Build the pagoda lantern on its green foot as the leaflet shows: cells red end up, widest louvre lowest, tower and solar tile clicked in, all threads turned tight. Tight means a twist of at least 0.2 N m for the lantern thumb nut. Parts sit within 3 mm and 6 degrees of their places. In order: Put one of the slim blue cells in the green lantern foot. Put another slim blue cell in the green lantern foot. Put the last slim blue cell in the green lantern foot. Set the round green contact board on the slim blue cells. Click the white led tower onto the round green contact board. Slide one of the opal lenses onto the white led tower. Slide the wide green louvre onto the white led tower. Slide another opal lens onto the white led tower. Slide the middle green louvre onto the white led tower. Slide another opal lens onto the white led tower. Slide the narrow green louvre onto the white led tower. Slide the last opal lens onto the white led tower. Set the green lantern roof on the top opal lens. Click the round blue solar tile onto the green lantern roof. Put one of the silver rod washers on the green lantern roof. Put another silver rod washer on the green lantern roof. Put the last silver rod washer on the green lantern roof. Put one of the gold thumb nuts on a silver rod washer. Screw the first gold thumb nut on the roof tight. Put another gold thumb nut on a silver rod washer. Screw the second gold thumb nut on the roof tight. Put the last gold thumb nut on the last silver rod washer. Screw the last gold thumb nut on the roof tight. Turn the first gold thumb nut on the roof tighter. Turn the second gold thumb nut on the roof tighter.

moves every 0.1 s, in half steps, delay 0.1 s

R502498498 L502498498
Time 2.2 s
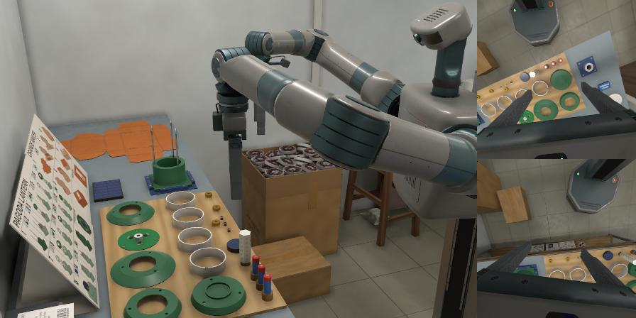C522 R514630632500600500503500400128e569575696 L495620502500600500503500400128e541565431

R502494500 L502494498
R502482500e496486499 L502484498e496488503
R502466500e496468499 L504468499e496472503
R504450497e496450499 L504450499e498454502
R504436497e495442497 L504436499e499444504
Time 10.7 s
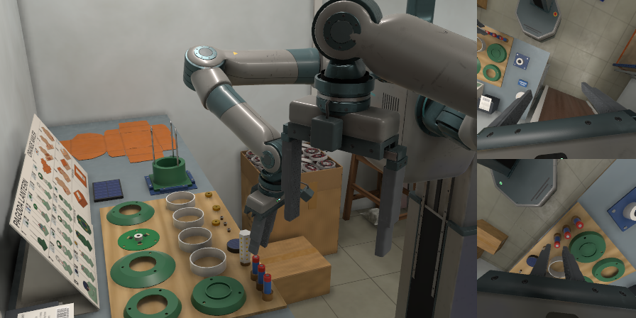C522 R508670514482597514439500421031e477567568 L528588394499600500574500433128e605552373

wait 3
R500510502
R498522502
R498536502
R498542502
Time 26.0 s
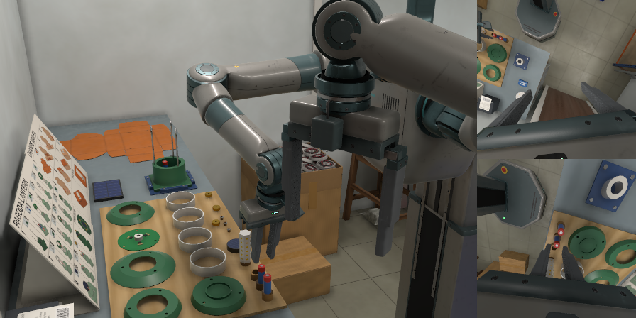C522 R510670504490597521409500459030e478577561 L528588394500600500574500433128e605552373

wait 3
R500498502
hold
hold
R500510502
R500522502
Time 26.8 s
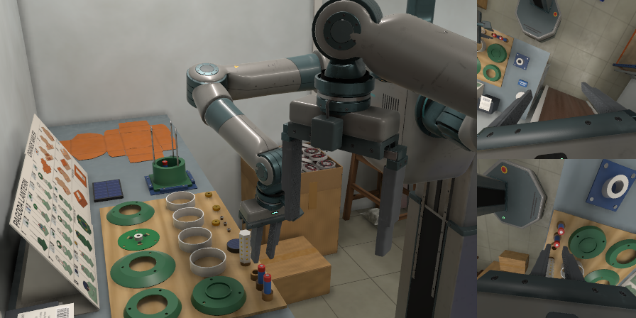C522 R510670504490597521409500459030e478577561 L528588394500600500574500433128e605552373

R500536502e503522493
R500540502e503522493
R500540502
R502536502
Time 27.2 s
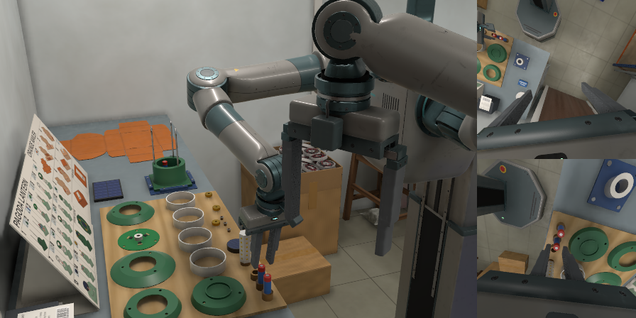C522 R510676504491597521409500459030e479580560 L528588394499600500574500433128e605552373

R502524502
hold
hold
hold
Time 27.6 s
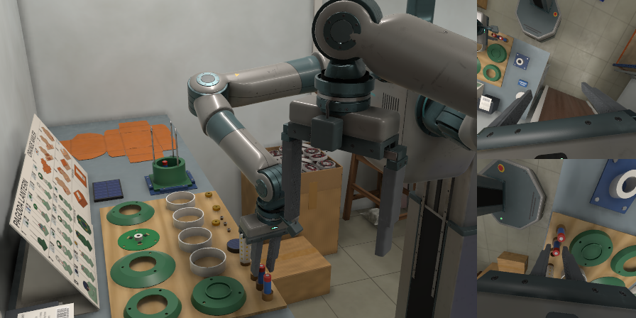C522 R510680504490597521409500459030e479582560 L528588394500600500574500433128e605552373

R500498502498500500470
hold
hold
hold
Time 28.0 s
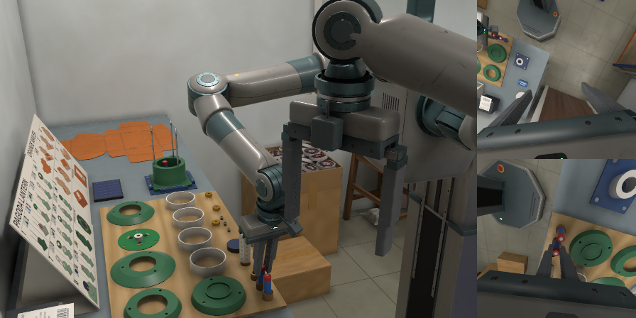C522 R510680504490597520409500459017e479582560 L528588394500600500574500433128e605552373

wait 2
R502482502
R502460502
R502430502
R501406504
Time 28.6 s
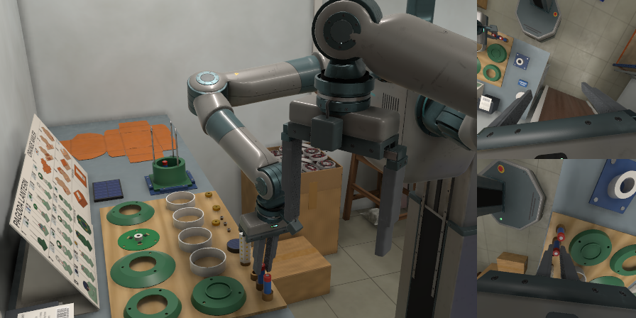C522 R510676504490597520409500458017e479579560 L528588394500600500574500433128e605552373

R496390513500502500500
R490382528502506498500
R477396560502516498500
R464416591502526500500
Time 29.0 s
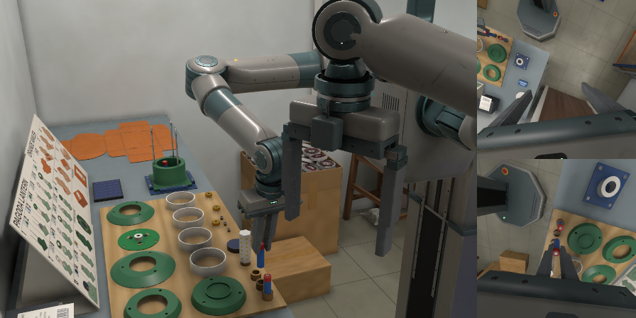C522 R509659506491598520408500460017e477568566 L528588394499600500574500433128e605552373

R453438619500534500500e481452631
R447450632500538500500
R443458637500540500500
R444462639502540500500
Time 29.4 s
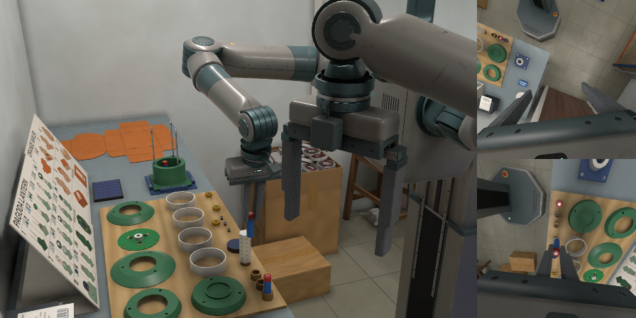C522 R501649524495598521403500477017e474561589 L528588394500600500574500433128e605552373

R444464639502540500500
R444466639502540500500e520482659
R442466639502540500500e530480655
R442468639502540500500e539480650
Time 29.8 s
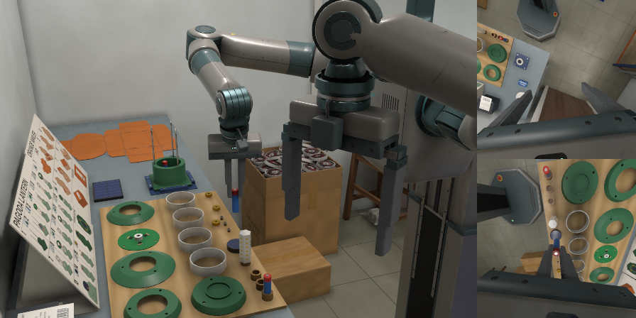C522 R492644546500598522400500499017e477557615 L528588394499600500574500433128e605552373

R442468639502540500500
R444466639502540500500
R444466639500540502500
R442466639500540502500
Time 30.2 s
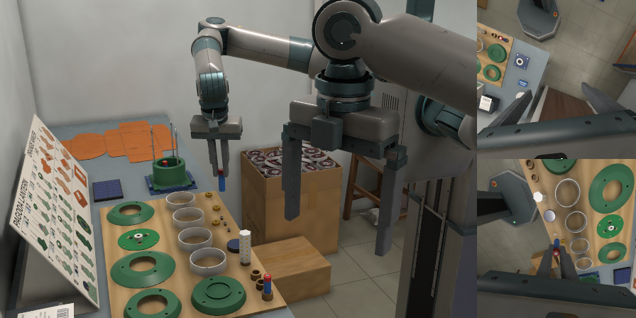C522 R483639565505598522402501519017e483556634 L528588394500600500574500433128e605552373

R442468639500540502500
R442466639502540500500e565502603
R443466637502540500500e563500589
R443466637502540500500e562502579
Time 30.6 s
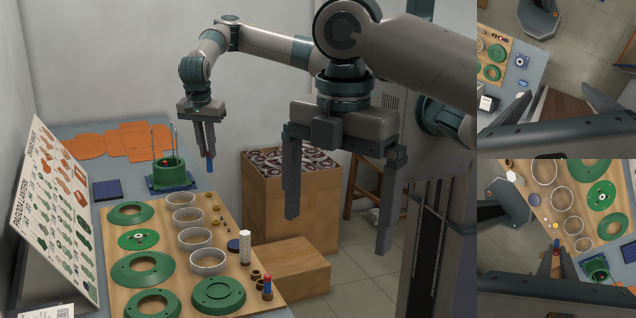C522 R474634587509598520408500540017e494557654 L528588394499600500574500433128e605552373

R441466637502540502500e558504570
R441466637502540502500
R441466637502540502500
R443468637502538500500
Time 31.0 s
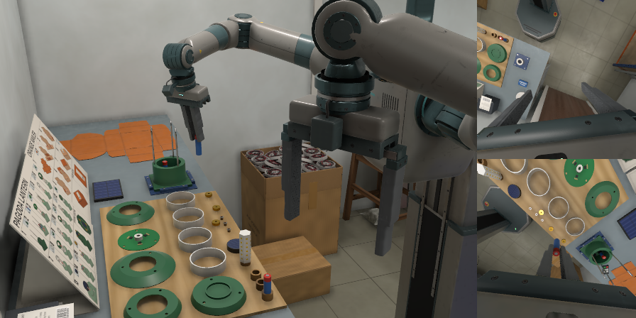C522 R463628611514598517422501562017e506558669 L528588394499600500574500433128e605552373

R441466637502538500500
R441466635502538502500e526500524
R439466636502540502500e519496515
R441468635502540502500e509494507
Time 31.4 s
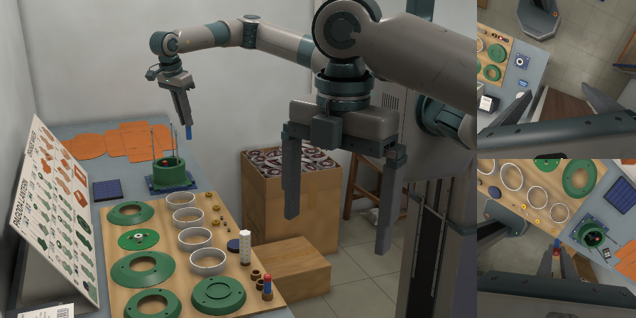C522 R455624630518597514435501576017e511559673 L528588394499600500574500433128e605552373

R439474638502540502500
R441478635502540502500 L502498500
R442488631502538502500
R446496618502534502500
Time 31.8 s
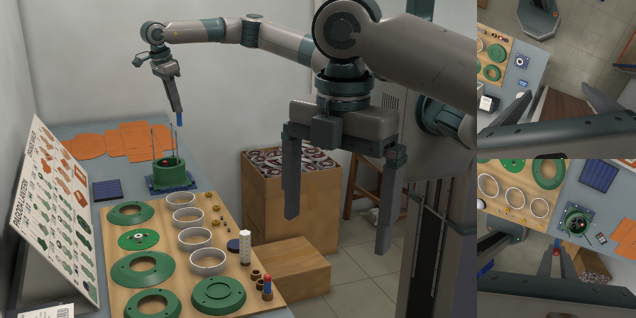C522 R444619655521597508456502590017e512559674 L528588394499600500574500433128e605552373

R458506592504526501500
R472514561504518501500
R485512533
hold
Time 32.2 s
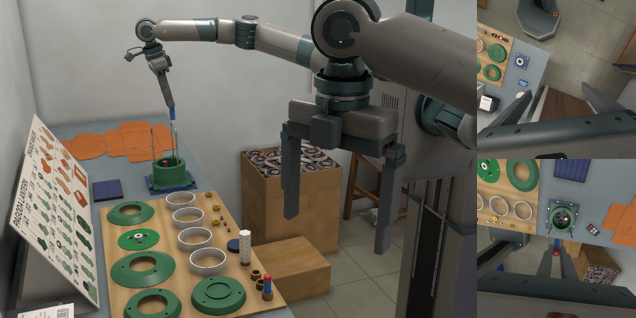C522 R438621670522597506470501595017e508559671 L528588394500600500574500433128e605552373

hold
R502500500
hold
hold
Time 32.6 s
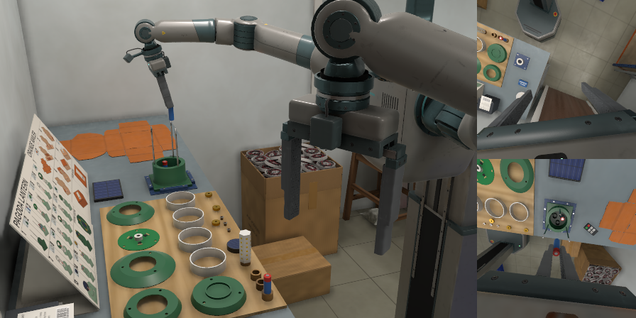C522 R437622671522597507470500595017e508560671 L528588394500600500574500433128e605552373

hold
hold
R504496497
R503496495
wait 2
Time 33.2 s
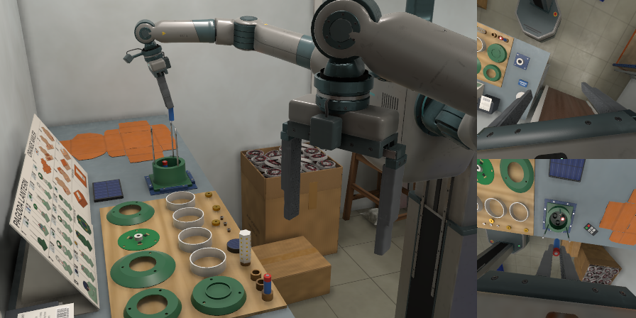C522 R437622670522597507470500595017e508560671 L528588394500600500574500433128e605552373

hold
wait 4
R502514500
R502532500
R504558499
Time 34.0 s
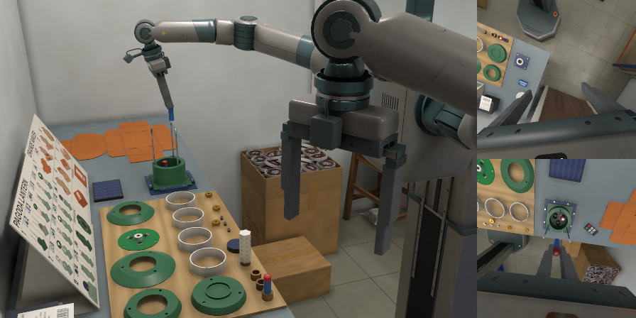C522 R437623670522597507470500595017e508560671 L528588394500600500574500433128e605552373

R504576501
R502598502e496530499
R502612502
R502622500
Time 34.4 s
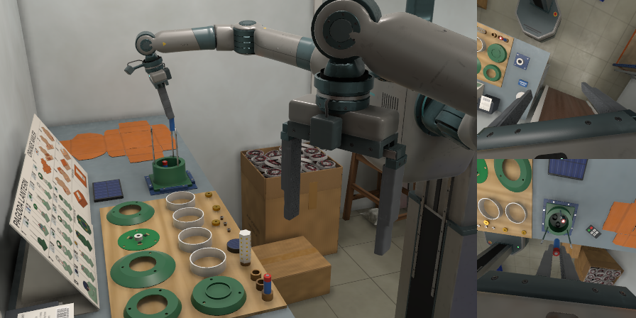C522 R437635670522597507470500595017e508565671 L528588394500600500574500433128e605552373

R504626499
R502626500
R504622499
R502608500
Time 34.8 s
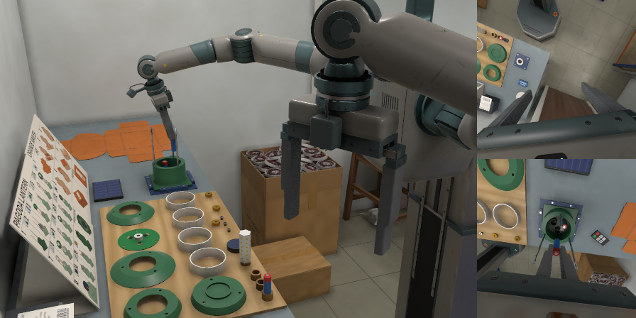C522 R437653670522597507470500595017e506571670 L528588394500600500574500433128e605552373

R502592500
R502578500
R504568499
R504554499
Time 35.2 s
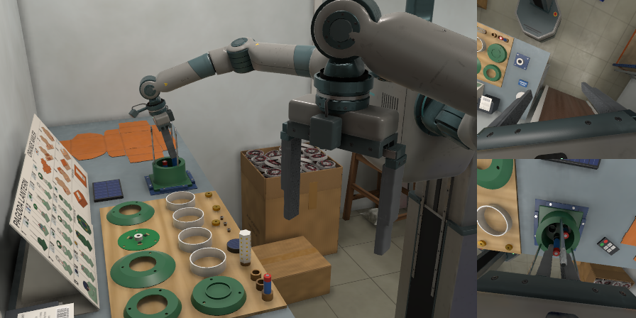C522 R437670670522597507470500595017e504578668 L528588394500600500574500433128e605552373

R502540500
R502522500
hold
hold
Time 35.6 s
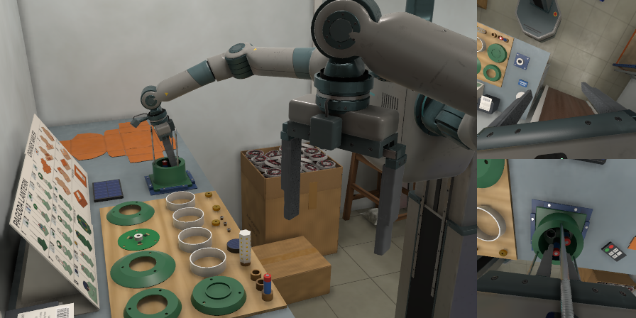C522 R437678670522597507470500595017e503582667 L528588394500600500574500433128e605552373

hold
hold
R502502500500500500510
R502502500500500500508
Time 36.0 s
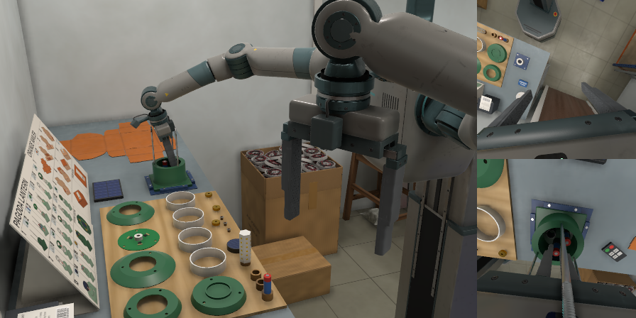C522 R437678670522597507470500595021e503582667 L528588394500600500574500433128e605552373

hold
hold
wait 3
R504480501
R502458502
